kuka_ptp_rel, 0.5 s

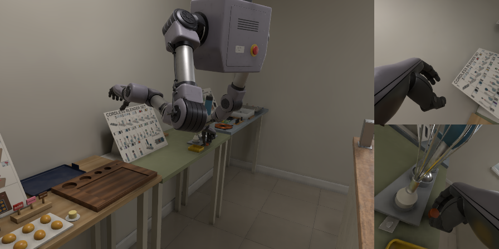R joints 15 3 44 -43 -57 100, 465 -396 805, 1 -2 -100, 22 -98 2, 22, tips 14 28 124, 22 65 125, 5 64 126, -11 40 61, -27 38 55. L joints -40 17 139 0 -19 5, 370 281 1144, 67 -2 -74, -72 22 -66, 40, tips 15 -19 124, 23 -74 125, 5 -75 125, -13 -75 122, -34 -75 109. Torso joints 648. Base. Camera -769 880 1393, 72 -64 -26, -65 -76 6

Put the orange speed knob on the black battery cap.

R: PTP_REL {A1 -7.19, A2 0.63, A3 31.94, A4 7.63, A5 -16.98, A6 -19.84}
R: GRIP(6.9)
R: SET_ring({ring_x -0.1, ring_y 1.0, ring_z -3.7})
R: SET_little({little_x -0.1, little_y 1.0, little_z -2.4})
L: PTP_REL {A1 0.01, A2 0.03, A3 -0.02, A4 -0.04, A5 0.01, A6 0.06}
L: GRIP(40.3)
